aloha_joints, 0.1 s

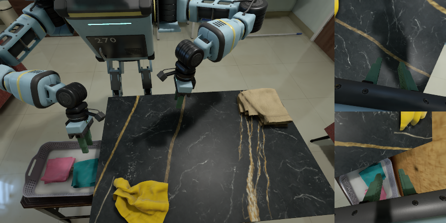R joints 110 30 -92 103 -127 78 -11, 579 -101 849, 47 1 -88, 88 -1 47, 37. L joints 136 63 -107 125 -87 74 -28, 442 256 921, 12 -13 -98, -99 -2 -12, 37. Torso joints 380. Base. Camera 882 175 1471, -58 5 -81, 7 100 1
[2.373, 1.100, -1.865, 2.183, -1.522, 1.299, -0.497, 0.33, 1.917, 0.515, -1.605, 1.803, -2.211, 1.364, -0.198, 0.33, 0.380, 0.000, 0.000, 0.000]

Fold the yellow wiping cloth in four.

[2.373, 1.100, -1.864, 2.183, -1.521, 1.298, -0.497, 0.33, 1.891, 0.431, -1.630, 1.749, -2.350, 1.342, -0.131, 0.33, 0.380, 0.000, 0.000, 0.000]
